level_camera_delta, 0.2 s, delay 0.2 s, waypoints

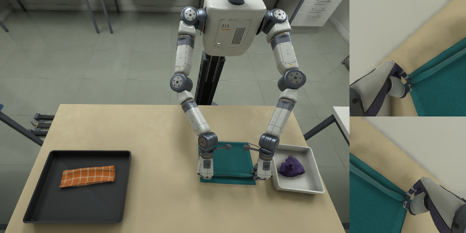R 183 957 252, 0 100 0, -2 0 -100, 0, tips 16 38 123, 17 54 124, 7 45 63, -10 43 56, -22 42 51. L 441 959 246, 0 100 0, 2 0 100, 0, tips 16 -39 123, 16 -55 124, 7 -45 63, -10 -43 56, -22 -42 51. Base. Camera 992, 1 84 54, 100 -2 0

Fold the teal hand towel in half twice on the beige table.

R500485498t501512495i502489495m500500500r500500500l501499501 L500485497t501487495i502512495m500500500r500500500l500500500 B500500500
